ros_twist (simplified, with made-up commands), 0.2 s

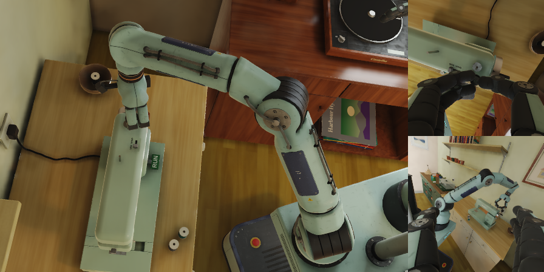R 405 -68 592, -31 93 -21, 91 36 19, 152, tips 0 -92 177, 15 90 178, -15 90 178. L 509 606 323, -15 -1 -99, 99 -4 -15, 4, tips 0 16 158, 15 -11 160, -15 -12 160. Camera -8 758 1429, 34 -26 -91, -32 -94 15

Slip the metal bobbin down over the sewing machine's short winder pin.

right_twist: {linear: {x: 0.000, y: 0.000, z: 0.000}, angular: {x: 0.00, y: 0.00, z: 0.00}}
right_gripper: {position: 0.152}
right_thumb: {thumb_x: 0.000, thumb_y: 0.000, thumb_z: 0.000}
right_index: {index_x: 0.000, index_y: 0.000, index_z: 0.000}
right_middle: {middle_x: 0.000, middle_y: 0.000, middle_z: 0.000}
left_twist: {linear: {x: 0.000, y: 0.055, z: -0.022}, angular: {x: 0.01, y: -0.06, z: 0.00}}
left_gripper: {position: 0.000}
left_thumb: {thumb_x: 0.000, thumb_y: 0.000, thumb_z: 0.000}
left_index: {index_x: 0.000, index_y: 0.000, index_z: 0.000}
left_middle: {middle_x: 0.000, middle_y: 0.000, middle_z: 0.000}
